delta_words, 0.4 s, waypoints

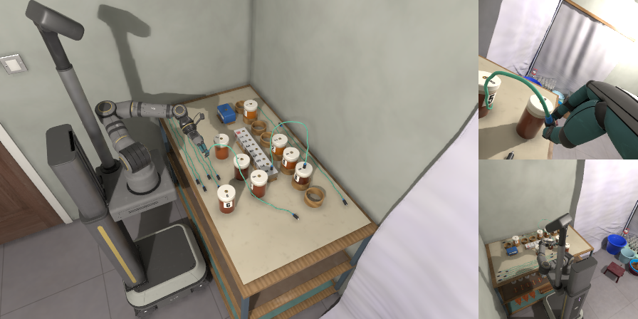R -142 971 951, 43 88 -20, 26 -33 -91, 3, tips 12 27 105, 15 48 107, 5 38 53. Base. Camera 1187, 0 73 68, 100 0 0

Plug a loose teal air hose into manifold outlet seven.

R right 53 up 9 away 38 tipaway 7 cw 6 tipright 7 close 3t502514496i501484493m500500500 B500500500
